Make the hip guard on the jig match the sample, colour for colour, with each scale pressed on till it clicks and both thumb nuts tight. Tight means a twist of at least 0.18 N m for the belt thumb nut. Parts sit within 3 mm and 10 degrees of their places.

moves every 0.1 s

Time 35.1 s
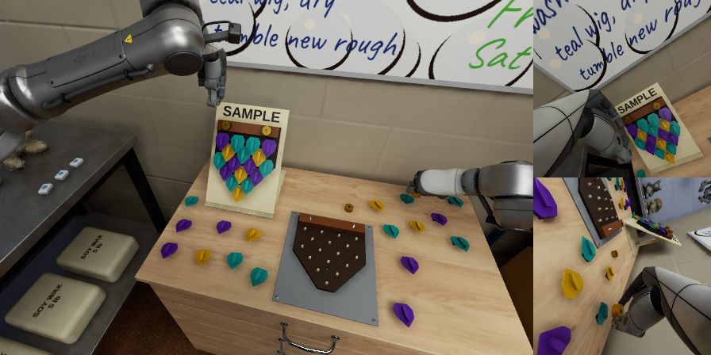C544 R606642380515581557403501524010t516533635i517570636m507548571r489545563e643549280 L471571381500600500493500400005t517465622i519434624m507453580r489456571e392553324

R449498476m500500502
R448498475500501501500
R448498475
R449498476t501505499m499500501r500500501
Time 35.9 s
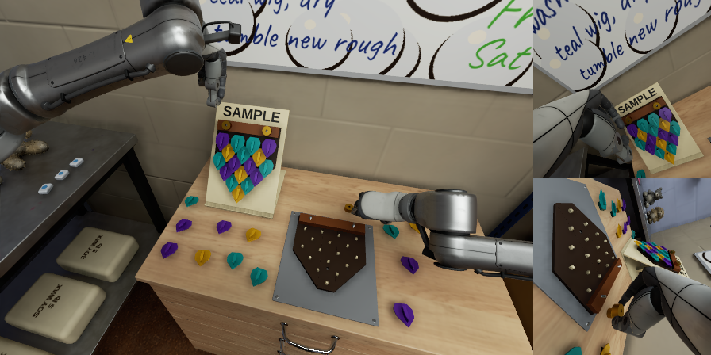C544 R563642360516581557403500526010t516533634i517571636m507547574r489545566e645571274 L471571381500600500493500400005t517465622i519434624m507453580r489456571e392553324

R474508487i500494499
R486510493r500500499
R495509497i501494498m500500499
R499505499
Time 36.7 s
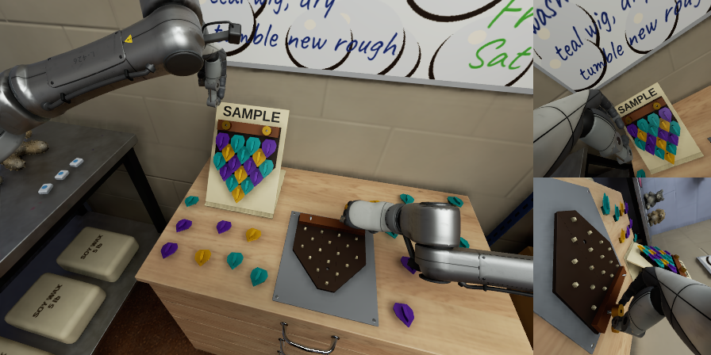C544 R559646358515581557404499526009t516533634i516570636m507547573r489545565e643579274 L471571381500600500493500400005t517465622i519434624m507453580r489456571e392553324

Rr500500498
Ri501492498m500500498r500501498
Rt501506499i501493498
Rt501505499i501494498
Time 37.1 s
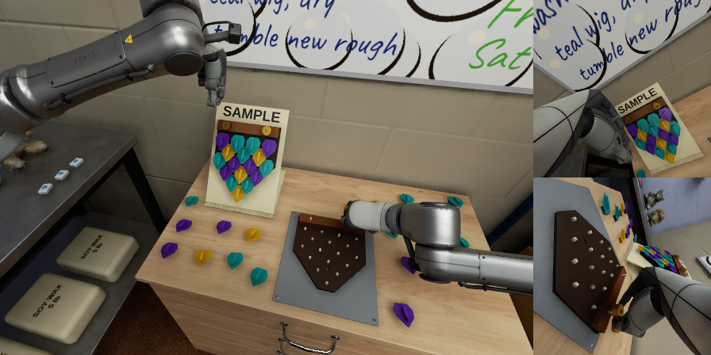C544 R559646358515581557404499526010t516533635i516570636m507547571r489546563e643579274 L471571381500600500493500400005t517465622i519434624m507453580r489456571e392553324

Rt501505499m500500501r500499501
Ri501495499m500500502
Rr500499502
Rt501507498i500494499r500500501
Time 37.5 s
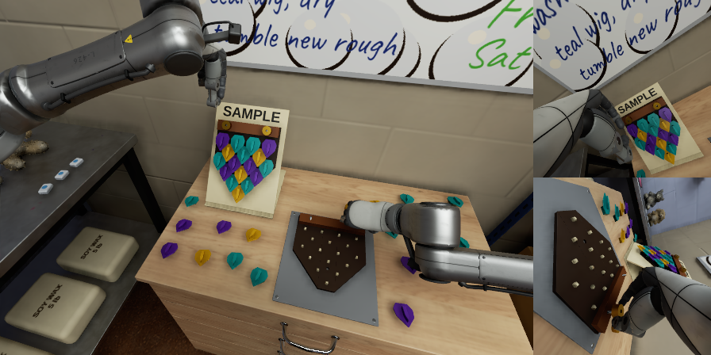C544 R559646358515581557404499526010t516533635i517570636m507547573r489545565e643579274 L471571381500600500493500400005t517465622i519434624m507453580r489456571e392553324

R500500499
Rm500500499r500500499
Rt501505499i501493498
hold
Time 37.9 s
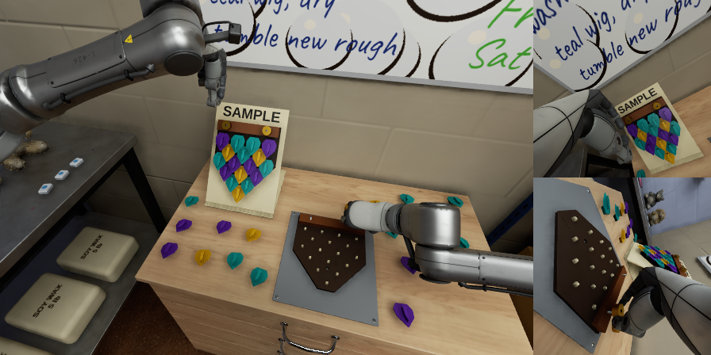C544 R559647358515581557404499526009t516533634i516570636m507547572r489545564e643579274 L471571381500600500493500400005t517465622i519434624m507453580r489456571e392553324

hold
R501500500499501500500
R502501501498501500500t501507498
R501502500498500500500i501493498r500501500
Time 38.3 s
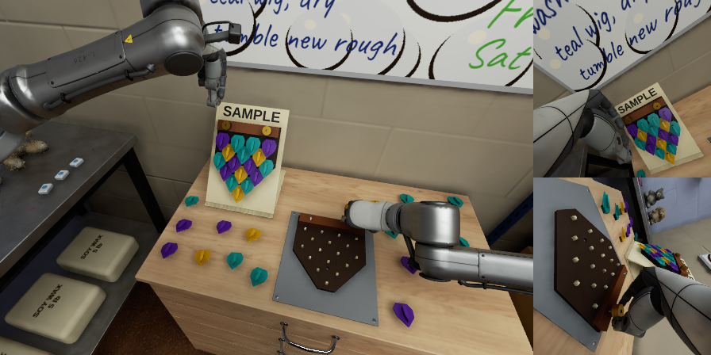C544 R559647358515582555404500527009t516533634i516570635m507547572r489545564e643579275 L471571381500600500493500400005t517465622i519434624m507453580r489456571e392553324

R500503499r500501499
R500503499t501508498i501492498m500501499
R500503499t501509498i501491498m500501498r500500498
R499504499t502512497i502489497m500501497r500501498
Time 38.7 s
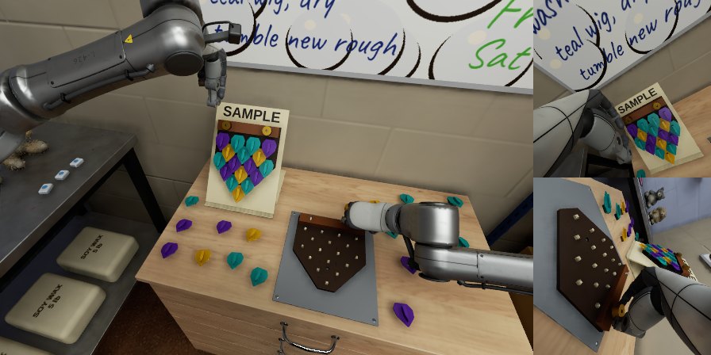C544 R560649358515582555404500527010t516533634i516569635m507548571r489545562e642579275 L471571381500600500493500400005t517465622i519434624m507453580r489456571e392553324

R499504499t502514496i502487496
R500504499t502517495i502485496m500500498r500501499
Rt502519494i502484495r500500499
Rt502521494i503482495
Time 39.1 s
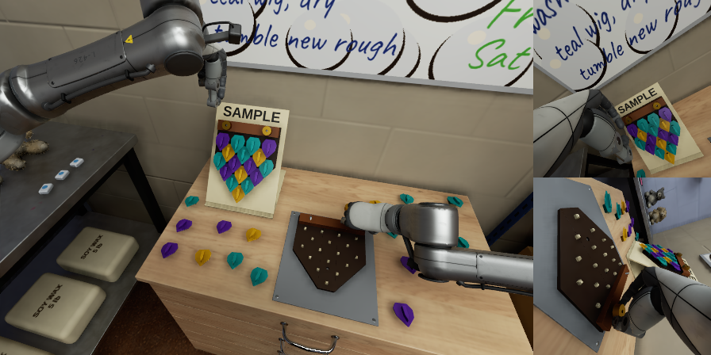C544 R560649358515582555404500527009t516533634i516569635m507548568r489546561e642579275 L471571381500600500493500400005t517465622i519434624m507453580r489456571e392553324

Rt502521494i503480494
Rt502521494
Rt502520494i503481494
R500503500t502517495i503484495
R500502500t502515496i502486496
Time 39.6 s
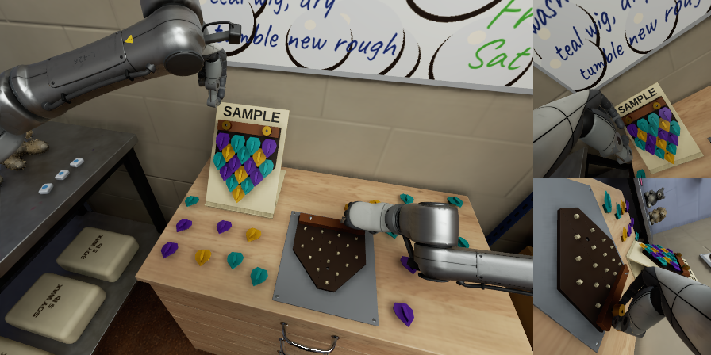C544 R560649358515582555404500527009t516533634i516569635m507548568r489546560e642579275 L471571381500600500493500400005t517465622i519434624m507453580r489456571e392553324

Rt502513496i502488496
R500501499t502512497i502489497
Rt502512497
Rt502515496i502487497
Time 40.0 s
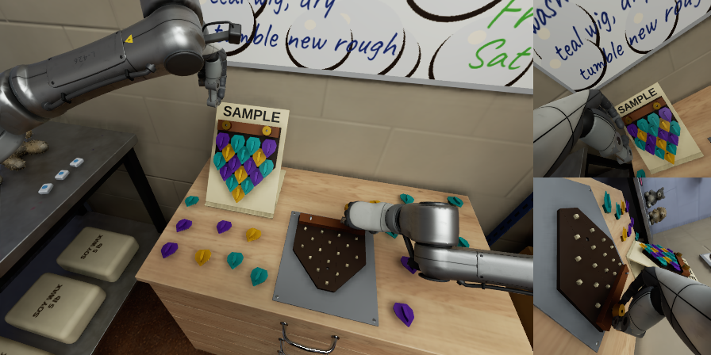C544 R560649358515582555404500527009t516533634i517569635m507548568r489546560e642579275 L471571381500600500493500400005t517465622i519434624m507453580r489456571e392553324

R499500498t502516495i502485496
Rt502516496
R500500500t502514496i502486496
R500501500t502513496i502487496
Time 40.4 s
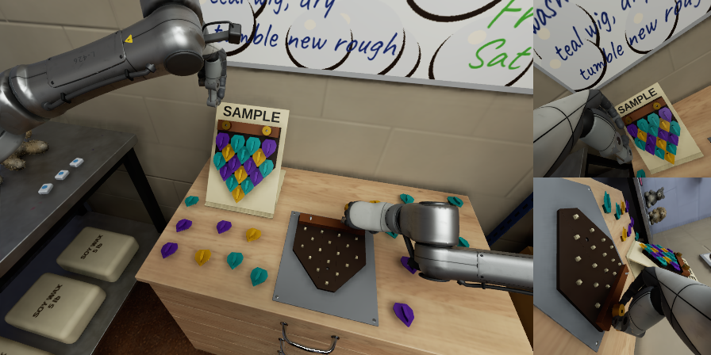C544 R560649358515582555404500527009t516533634i516569635m507548568r489546560e642579275 L471571381500600500493500400005t517465622i519434624m507453580r489456571e392553324

R500501500t502512497i502488497
R500501500t502511497i502489497
R500501499t502512497i502488497
R500500498t502512497
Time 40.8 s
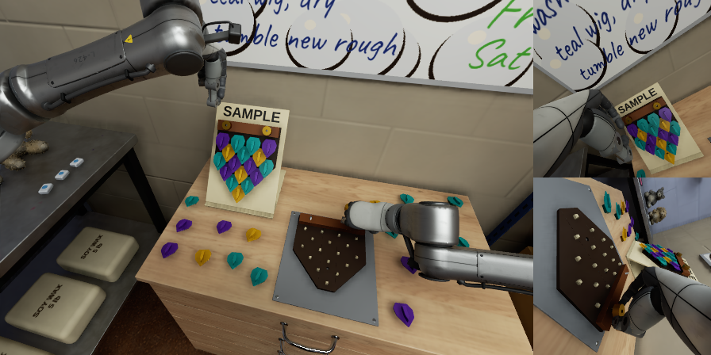C544 R560649358515582555404500527009t516533634i516570636m507548568r489546560e642579275 L471571381500600500493500400005t517465622i519434624m507453580r489456571e392553324

R500501498t502512497
R500501497t502512497
R499500497
R499500499
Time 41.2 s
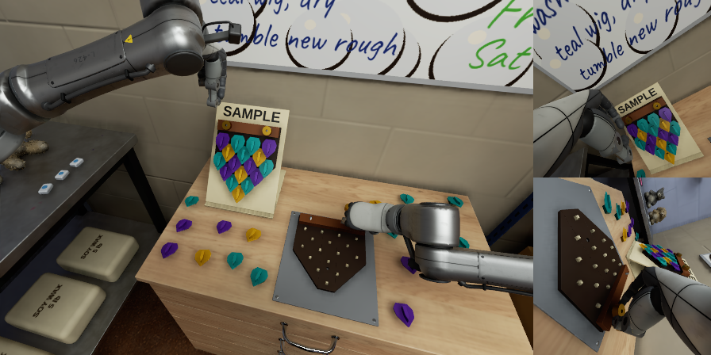C544 R560649358515582555404500527009t516533634i516570636m507548568r489546560e643579275 L471571381500600500493500400005t517465622i519434624m507453580r489456571e392553324

Rt501511497i501489497
R500501500t501510497
R500501500t501510497
Rt501510497
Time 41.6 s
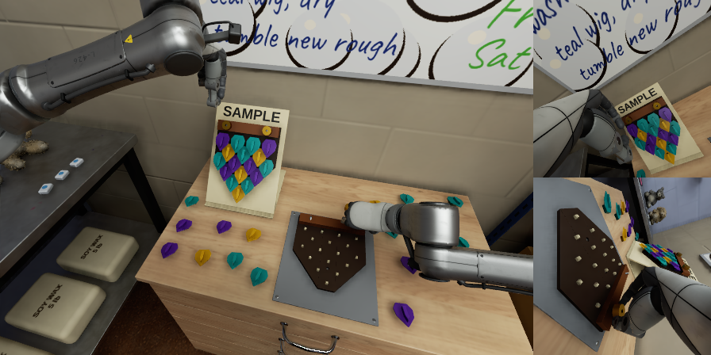C544 R560649358515582555404500527009t516533634i516570636m507548568r489546560e642579275 L471571381500600500493500400005t517465622i519434624m507453580r489456571e392553324

R498501499t501512497i502488497
R497501498t501514496i502486496
R498501497t502516496i503485496
R499499498t502515496i502486496
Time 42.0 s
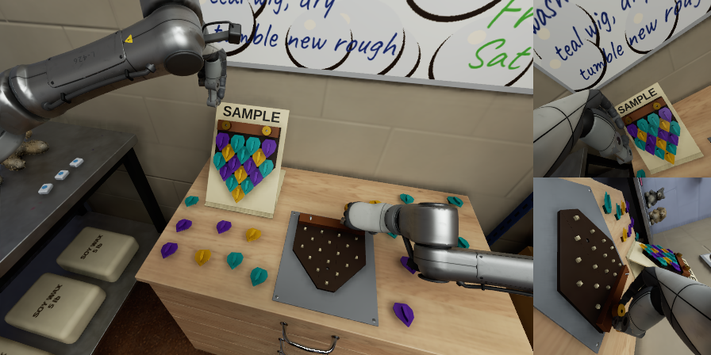C544 R559649358515582555404500527009t516534634i517570636m507548568r489546560e642579275 L471571381500600500493500400005t517465622i519434624m507453580r489456571e392553324

R498499499t502515496
R498500500t501511497i501488497
Rt501506498i501493498
R499500499t501505499i501495499m500500502r500500501
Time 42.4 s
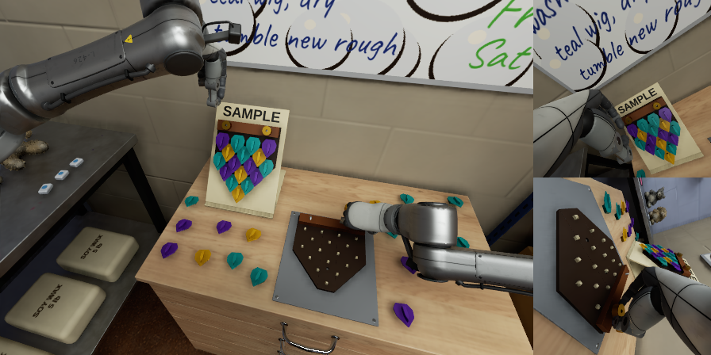C544 R559649358515582555404500527010t516533634i516570636m507548568r489546560e642579275 L471571381500600500493500400005t517465622i519434624m507453580r489456571e392553324

R499500500t501505499m500500503r500499503
R500500500t501506499m500499504
R500501500i501494498
R500501500
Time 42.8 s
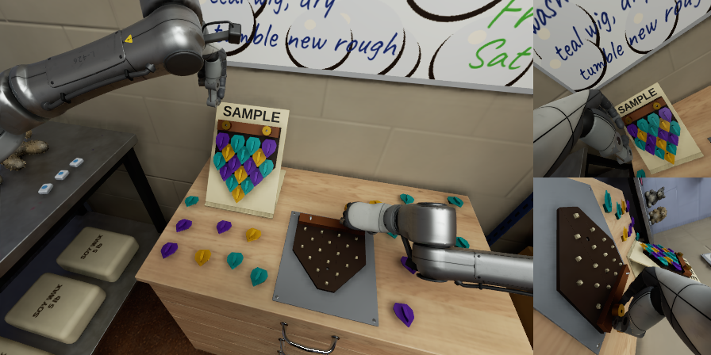C544 R559650358515582555404500527010t516533634i517570636m507547572r489545563e642580275 L471571381500600500493500400005t517465622i519434624m507453580r489456571e392553324

R500500500
R500500500t501508498i500493498
R500501501t501509498i500492498m500501499
R500501501499500500500t502510498i501491498m500501498r500500499
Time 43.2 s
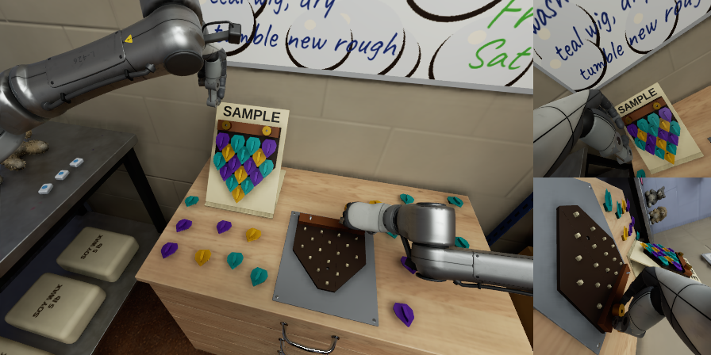C544 R559650359515582555404500527010t516533634i516570635m507548571r489545563e642580276 L471571381500600500493500400005t517465622i519434624m507453580r489456571e392553324

Rt502511497i502490497m500501497r500501498
R500501501t502512497i502488497
R500502501500500499500t502514496i502487496m500500498r500501498
Rt502516495i502485496
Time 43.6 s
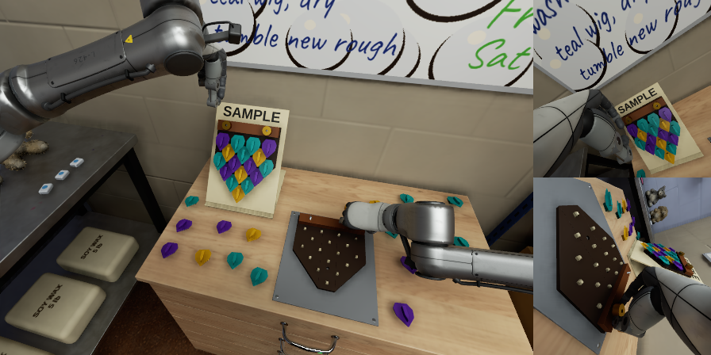C544 R559650359516582554404501527009t516533634i517569635m507548569r489546561e641580277 L471571381500600500493500400005t517465622i519434624m507453580r489456571e392553324

R500501500t502518494i502483495
R500501500499500500500t503520493i503481494
Rt502520494
Rt502520494
